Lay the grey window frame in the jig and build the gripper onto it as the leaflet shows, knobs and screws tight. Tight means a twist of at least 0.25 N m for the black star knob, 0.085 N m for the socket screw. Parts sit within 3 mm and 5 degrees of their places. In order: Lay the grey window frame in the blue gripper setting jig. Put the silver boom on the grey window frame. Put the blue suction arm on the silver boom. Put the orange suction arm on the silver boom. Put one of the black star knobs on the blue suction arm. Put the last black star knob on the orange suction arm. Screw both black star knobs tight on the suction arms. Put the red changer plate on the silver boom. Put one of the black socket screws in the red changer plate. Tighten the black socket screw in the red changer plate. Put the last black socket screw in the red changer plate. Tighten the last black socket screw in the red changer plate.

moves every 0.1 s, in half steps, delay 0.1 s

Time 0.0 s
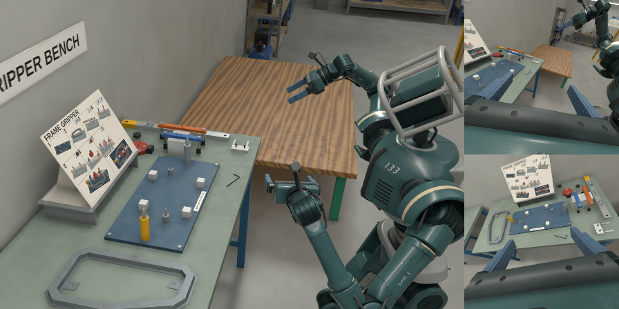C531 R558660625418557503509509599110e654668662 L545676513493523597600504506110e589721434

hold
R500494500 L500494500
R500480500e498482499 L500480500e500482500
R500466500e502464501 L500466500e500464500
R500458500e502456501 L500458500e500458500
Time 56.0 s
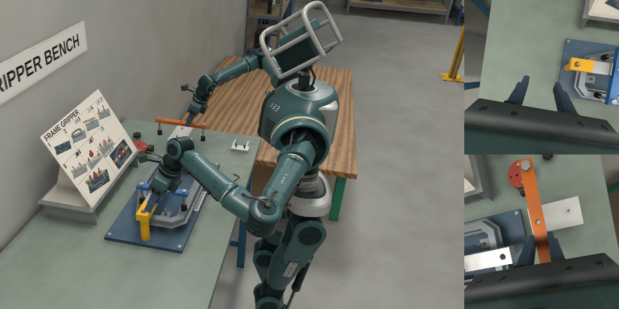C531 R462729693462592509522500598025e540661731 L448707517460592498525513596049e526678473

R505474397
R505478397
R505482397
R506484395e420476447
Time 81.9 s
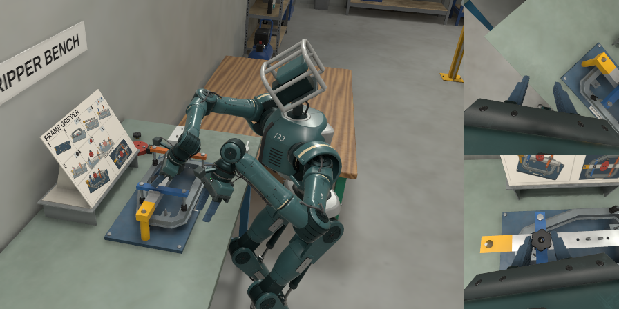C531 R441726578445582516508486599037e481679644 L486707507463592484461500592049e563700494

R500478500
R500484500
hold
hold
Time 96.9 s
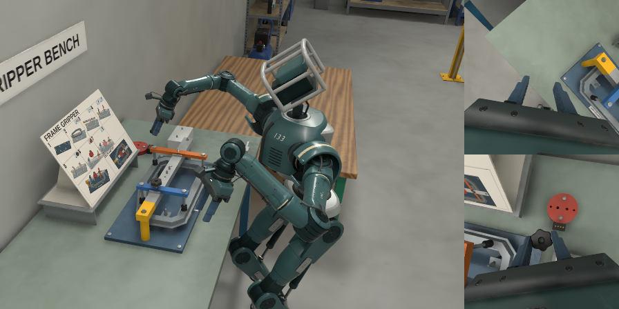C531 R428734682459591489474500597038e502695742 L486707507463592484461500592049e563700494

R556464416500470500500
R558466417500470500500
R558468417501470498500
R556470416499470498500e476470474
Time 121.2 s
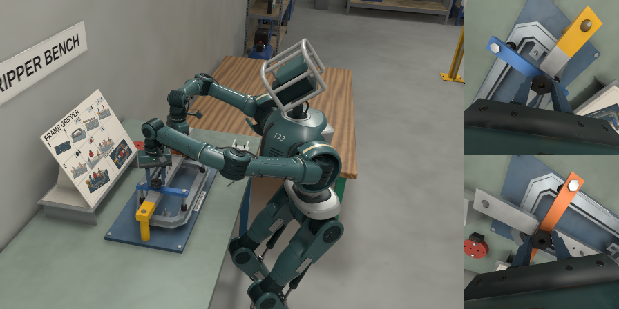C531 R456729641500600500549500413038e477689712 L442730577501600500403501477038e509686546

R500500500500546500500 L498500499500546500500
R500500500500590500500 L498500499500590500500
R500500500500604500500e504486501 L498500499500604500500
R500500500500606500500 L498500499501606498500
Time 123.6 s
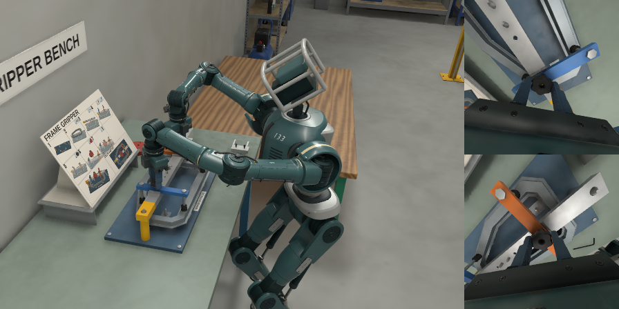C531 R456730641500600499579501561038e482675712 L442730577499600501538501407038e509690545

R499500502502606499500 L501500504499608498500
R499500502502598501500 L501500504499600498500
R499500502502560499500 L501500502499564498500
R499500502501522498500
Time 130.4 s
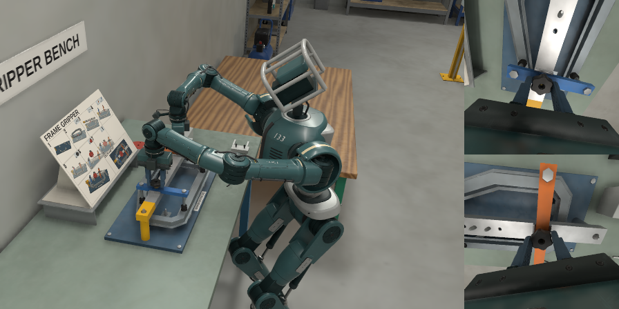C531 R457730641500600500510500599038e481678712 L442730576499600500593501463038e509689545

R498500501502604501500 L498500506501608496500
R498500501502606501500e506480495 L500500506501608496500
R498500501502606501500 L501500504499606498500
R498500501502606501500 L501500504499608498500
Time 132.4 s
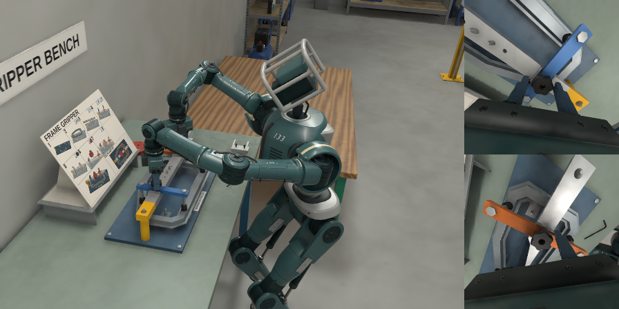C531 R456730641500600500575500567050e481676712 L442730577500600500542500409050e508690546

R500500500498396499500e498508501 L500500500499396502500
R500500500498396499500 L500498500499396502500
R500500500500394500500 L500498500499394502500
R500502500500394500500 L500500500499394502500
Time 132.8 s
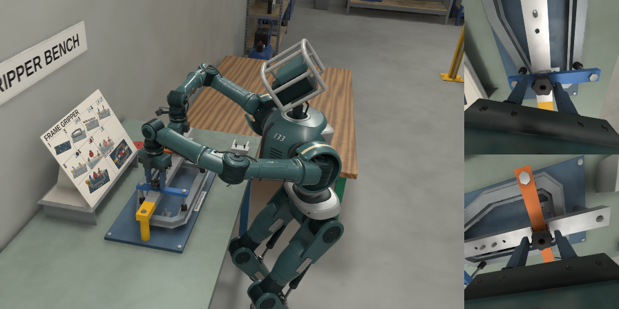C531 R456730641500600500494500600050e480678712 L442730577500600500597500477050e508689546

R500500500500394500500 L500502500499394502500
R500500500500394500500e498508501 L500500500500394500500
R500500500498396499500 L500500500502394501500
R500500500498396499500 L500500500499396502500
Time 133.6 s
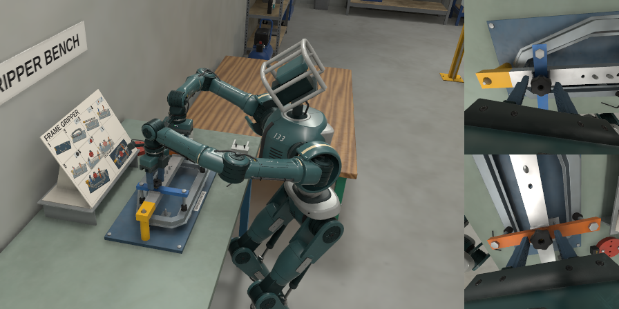C531 R456730641500600500401500490050e479684712 L442730577500600500519500598050e509688546

R500500500500394500500e498506499 L500500500499394502500
R500500500501396498500 L500500500500396500500
R500500500501396498500 L500500500502394501500
R500502500498394499500 L500500500499394502500
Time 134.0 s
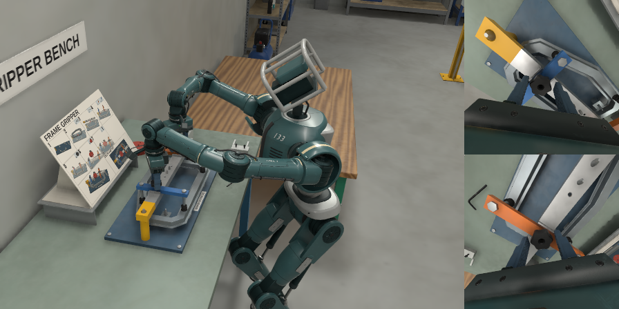C531 R456730641500600500431500428050e478686712 L442730577500600501451500587050e509688546

R500500500498394499500e499506502 L500500500499396502500
R500500500500394500500 L499500502499396502500
R499498498500394500500 L500500500500394500500
R500500500500394500500 L500500500500394500500
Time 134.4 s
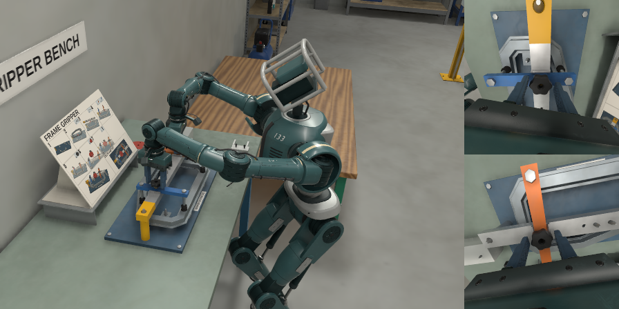C531 R456730641500600500505500400050e477688712 L442730577500600500403500525050e509687546

R500502500500402500500 L500500500499402502500e502488501
R500500500500440500500 L500500500499440502500
L501500498500478500500
hold
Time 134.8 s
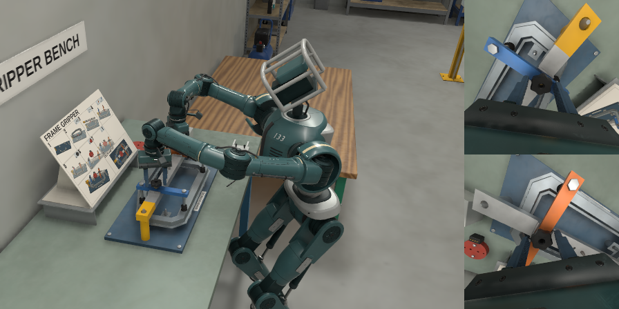C531 R456730641500600500549500413050e477689712 L442730577500600500403500478050e509686546

R500500500500500500460 L500500500500500500460
R500500500500500500460 L499500502500502500460
R500500500500500500460 L500500500500502500460
R500500500500500500490 L498500499500500500461
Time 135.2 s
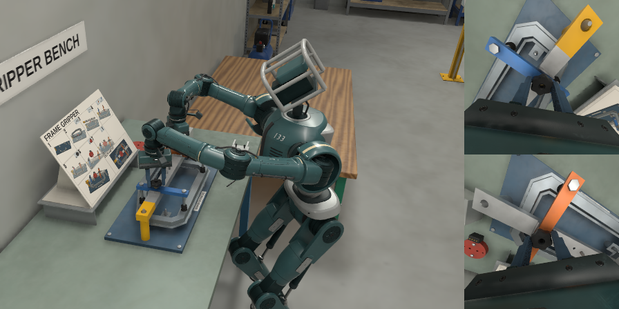C531 R456730641500600500549500413038e477690712 L443730577500600500402500478038e509686546

R500500500500500500490
R500500500500500500490
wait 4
R500500500500542500500e502492501 L498500499500544500500
R500500500500584500500 L498500499500588500500
R500500500500596500500 L498500499501602498500
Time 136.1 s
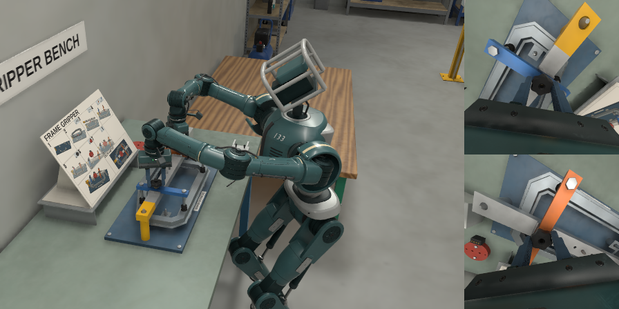C531 R456730641500600500520500402038e477688712 L443730577500600500400500510038e509686545

R500500500500596500500e504488501 L498500499501604498500
R500500500500598500500 L498500499501606498500
R500500500502598501500 L496500499501606498500
R500500500502596501500 L496500501501604498500
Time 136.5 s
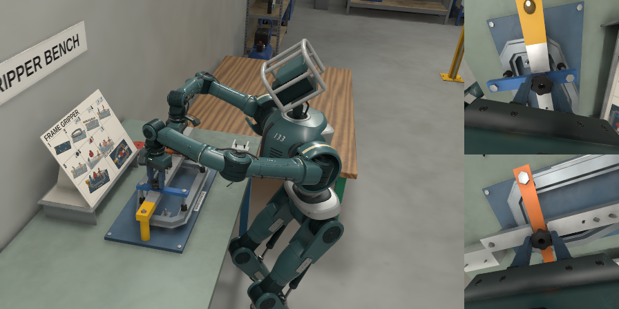C531 R456730641500600500449500414038e478687712 L443731577500600501437499578038e509687545

R500500500500596500500e502488499 L496500501499604498500
R500500500500598500500 L496500501498606499500
R500500500500598500500 L496500501500606500500
R500500500500598500500 L495500503500604500500
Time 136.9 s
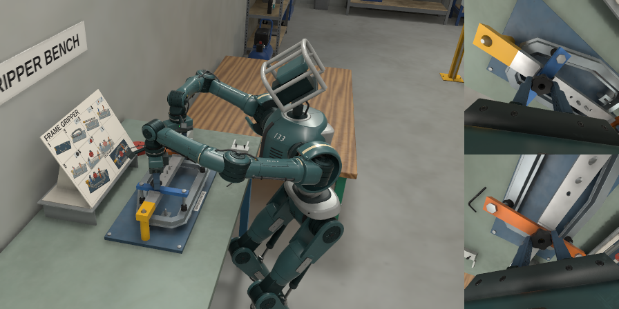C531 R456730641500600500407500462038e479685712 L443731577501600501500499600038e509688545

R500500500500596500500e503486497 L495500503500604500500
R500500500500596500500 L495500503500606500500
R498500499500598500500 L494500505500606500500
R498500499500598500500 L494500505500604500500
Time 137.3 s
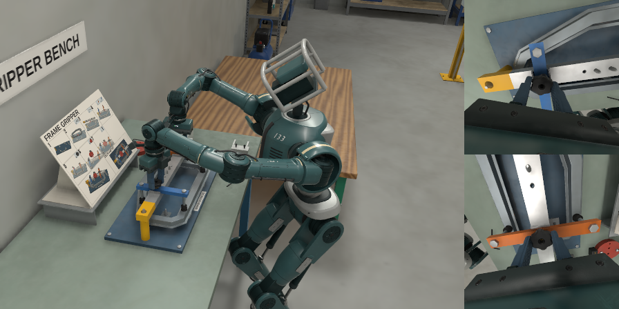C531 R456730641500600500406500534038e479683713 L443731577501600500571499571038e509688545

R498500499502598501500e504484499 L496500505502606501500
R498500499502598501500 L496500505502606501500
R498500499502596501500 L496500505502606499500
R498500499502596501500 L498500506501606498500
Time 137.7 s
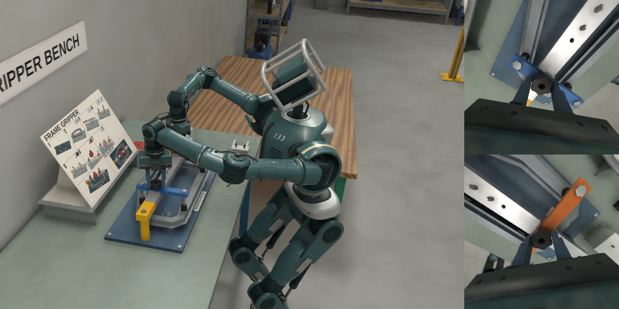C531 R457730641500600500455500589038e480680712 L443731576500600500600500499038e509689545

R498500499502598501500e505484497 L498500506501604498500
R498500501502598501500 L498500506501604496500
R498500501502598501500 L498500506501606496500
R498500501502598501500 L498498506499606496500
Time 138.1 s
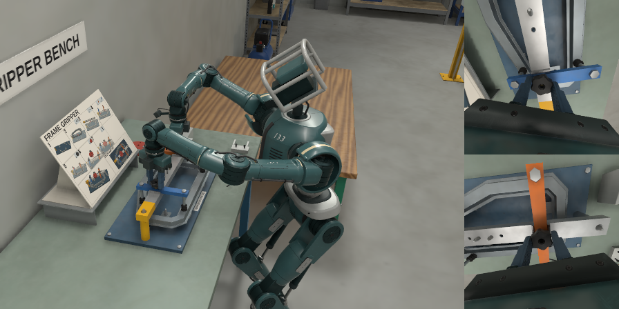C531 R457730641500600499535501594038e481678712 L442731577499600501563501422038e509690545

R498500501502592501500 L501498504499600498500
R498500501502572501500e504484495 L501498504499578498500
R498500501502550501500 L501498504499552498500
R499500502500528500500 L499498504500528500500
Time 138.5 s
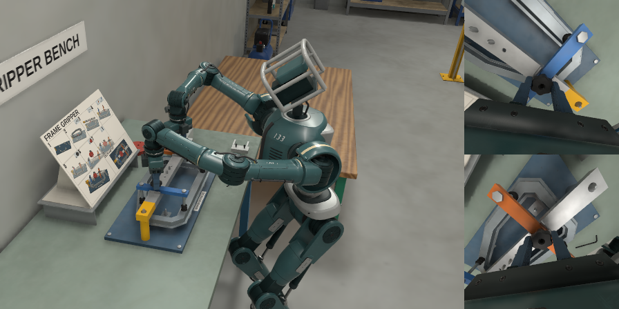C531 R456730641500600500576500565039e482675712 L442731577500600500515500401039e508690545

R500500500 L499498504500512500500
hold
hold
L499498504500518500500
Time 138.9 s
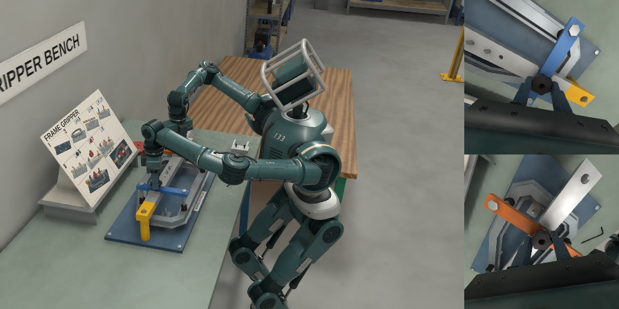C531 R456730641500600500580500560038e482675712 L442731577501600500508500400038e508690546

L501498504500530500500
L501500504500524500500
hold
hold
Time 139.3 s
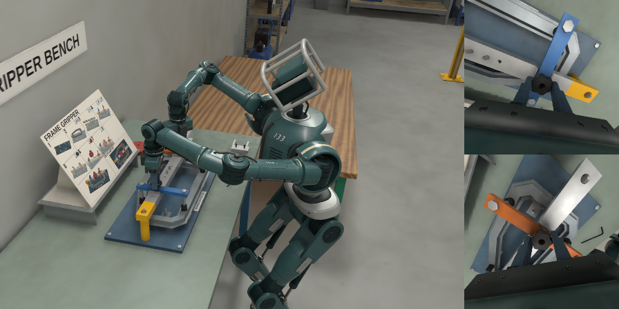C531 R456730641500600500580500560038e482675712 L442731577500600500495500400037e508690546

R500500500500500500518 L501500502500506500518
hold
hold
hold
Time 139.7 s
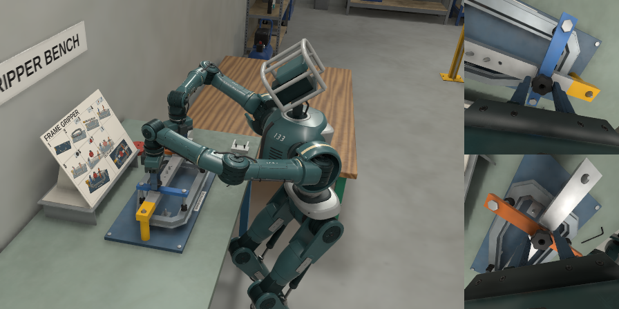C531 R456730641500600500580500560056e482675712 L442731577500600500493500400056e508690545

hold
L500500500500500500500
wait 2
R500492500 L500490500
R498480501 L500478500
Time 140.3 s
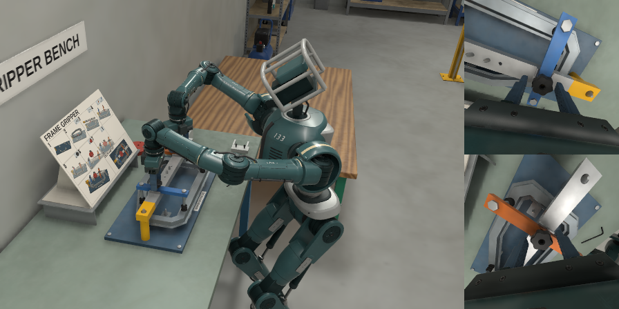C531 R456730641500600500580500560056e482675712 L442731577500600500493500400055e508689546

R494466507502500501500 L505464497500496500500
R485460516504498501512 L511456491501492502500
R466472538507494504500 L526460476503484503500
R449488560510490509520 L539468468507474504500
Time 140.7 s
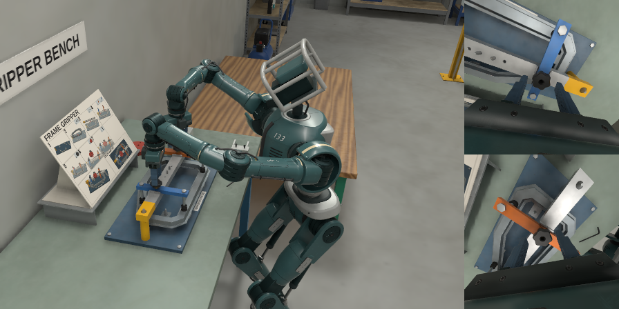C531 R454723644499600502580500561065e483673713 L444722576499600501497501400055e511685542

R437504573513488512500 L545476461507468504500
R431516578513488512514 L546478457507466506500
R431524580513488512500e509514526 L547480455508466507500
R431530580513488512513e510514524 L547482453508466507500
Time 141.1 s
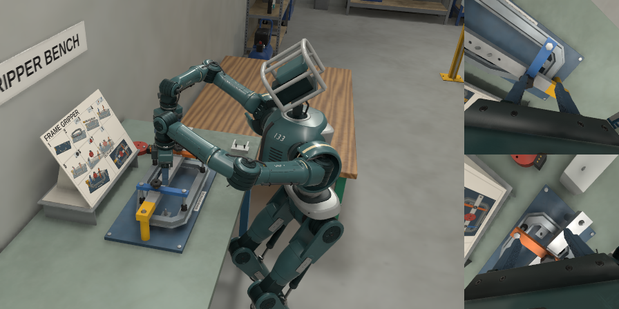C531 R438725663489599511573500568091e485676719 L455716566493600506524508403055e519685526

R432534576513488512500 L544484450507466506500
R434540574513488514510 L542484450504466507500
R434544574511488514500 L540484449504466507500
R435546573511488514500 L538486449506466508500
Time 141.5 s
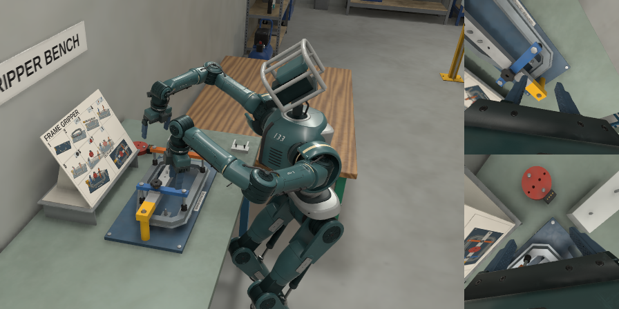C531 R425732678480596518567500574110e487682724 L464713556486599507545513412055e531686513

R435548571511488514500 L537488446504466507500
R438552567511488514500 L535488444504466507500
R445554561509490513500e500520508 L533488443503466509500
R451554552507492512500 L533488443502466509500
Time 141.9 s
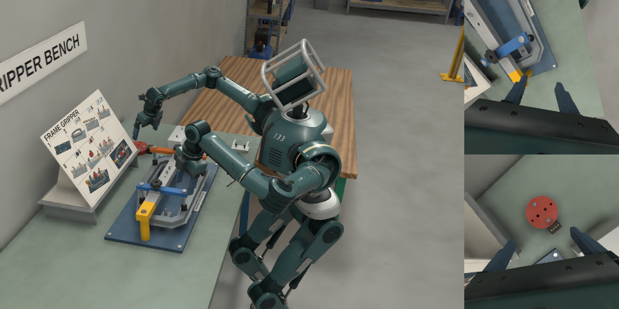C531 R412743693470592524561499579110e487687727 L472710544478597506566520427055e543687503

R467546534504494507500 L532490441500466508500
R482540518503496505500 L530492440500466508500
R492526506 L529492438502466509500
R498514501 L527492435499466510500
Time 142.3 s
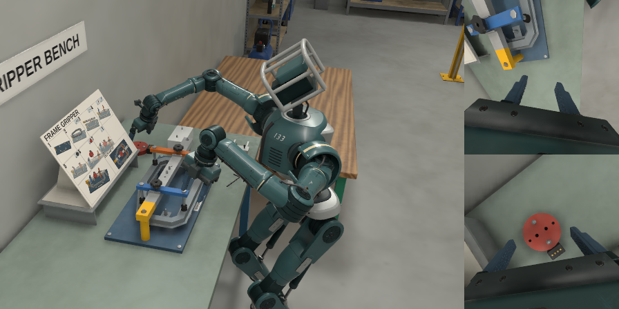C531 R406753700464590525558500582110e487690727 L478708530470595500581525447055e555689498

R501506498 L526494435497466510500
L524496434497466510500e548504487
L521496435498466508500e547502489
L519496441498470508500
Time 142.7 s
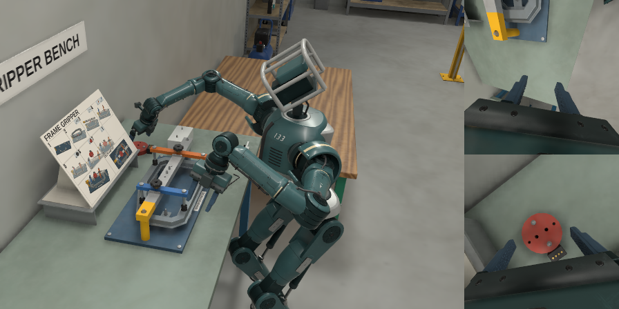C531 R406754700464590525558500582110e487691727 L484707516465593490590531469055e565690494

L513498456498478506500
L508498473499486504500
L504500487
hold
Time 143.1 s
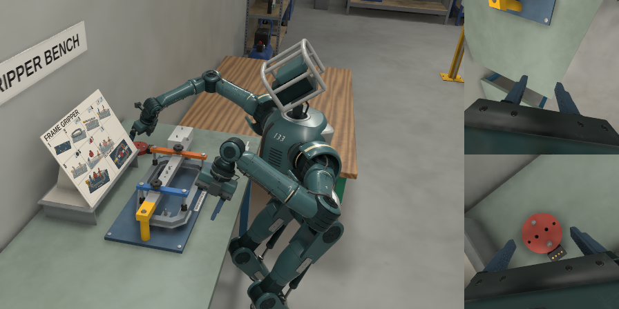C531 R406754700464590525558500582110e487691727 L486707507463592484592534483055e569691494

hold
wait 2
R500504500
R498508499
R496518499
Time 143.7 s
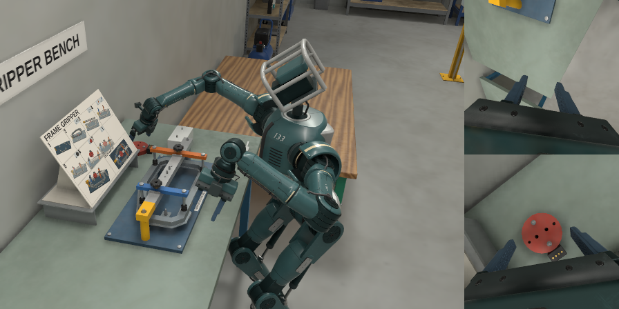C531 R406755700464590525558500582110e487691727 L487707507463592484592534482055e569691494

R494526500
R493532502
R493536504
R493532504
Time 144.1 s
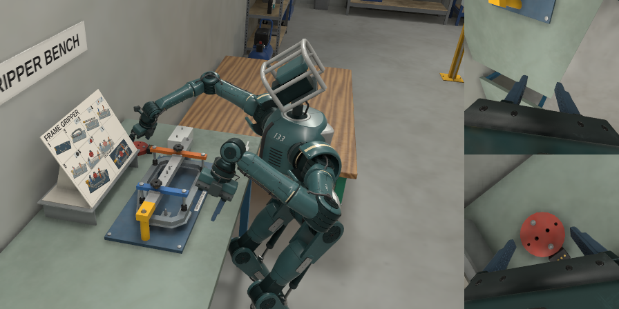C531 R404760700464590525558500582110e485693726 L486707507463592484592534482055e569691494

R495526503500498500500
R498518501
R499510502500500500500
hold
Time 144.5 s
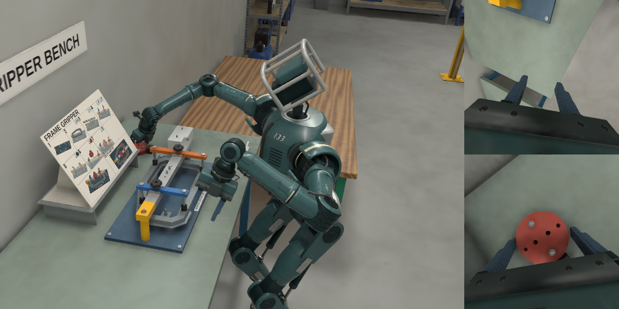C531 R403766701464590525557500582110e484695725 L486707507463592484592534482055e569691494

hold
R500500500500500500460
R500500500500500500460
R500500500500500500460
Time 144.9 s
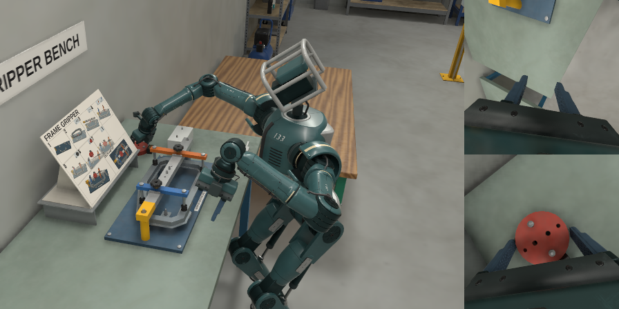C531 R403766701464590525557500582100e484695725 L486707507463592484592534482055e569691494

R500500500500500500460
R500500500500500500490
R500500500500500500490
R500500500500500500490
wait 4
R501490498
R501476496500496500500
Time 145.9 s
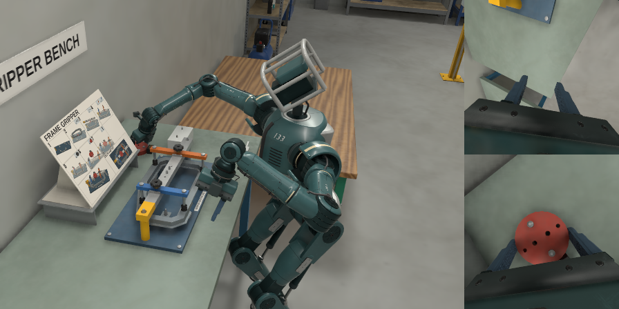C531 R403766701464590525557500582100e484695725 L486707507463592484592534482055e569691494

R501450488500490500500e508480507
R506430479500482500500e514470510
R512422468500472500500
R515424463500466500500
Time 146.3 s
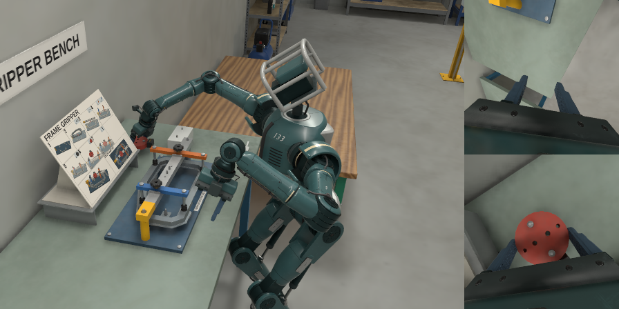C531 R405753697461590520545500589100e487690727 L486707507463592484592534482055e569691494

R516430461500464500500
R516436461500464500500
R516442459500464500500
R516444459499464502500
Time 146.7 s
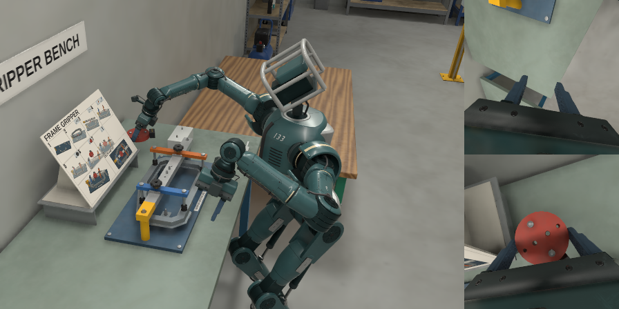C531 R408739688457590509519499598100e490687730 L486707507463592484592534482055e569691494

R518446460498464501500
R518448460500464500500
R518452460500464500500
R518456460500464500500e503484497
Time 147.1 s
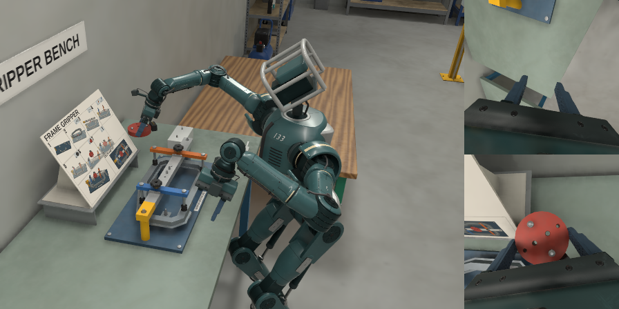C531 R412728679456590496491500600100e492685731 L486707507463592484592534482055e569691494

R518466460500464500500e501486496
R518474460500464500500e499490496
R518484461500464500500
R520488462500464500500
